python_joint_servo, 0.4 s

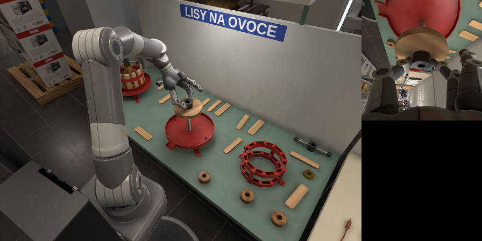R joints -34 26 -16 98 -47 80 5, 579 63 262, 3 -50 -86, 100 5 0, 38, tips 0 -33 176, 30 98 175, 0 29 178, -30 98 175. Torso joints 725. Base. Camera -100 -361 926, 59 41 -70, 51 -86 -7
arm.servo_j([-0.600, 0.450, -0.285, 1.717, -0.813, 1.390, 0.088])
arm.gripper.move(0.038)
arm.move_thumb(0.000, -0.033, 0.176)
arm.move_index(0.030, 0.098, 0.175)
arm.move_middle(0.000, 0.029, 0.178)
arm.move_ring(-0.030, 0.098, 0.175)
torso.move(0.725)
base.move(0.000, 0.000, 0.000)

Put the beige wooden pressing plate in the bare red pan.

arm.servo_j([-0.586, 0.538, -0.267, 1.771, -0.768, 1.229, 0.210])
arm.gripper.move(0.023)
arm.move_thumb(0.000, -0.015, 0.171)
arm.move_middle(0.000, 0.002, 0.168)
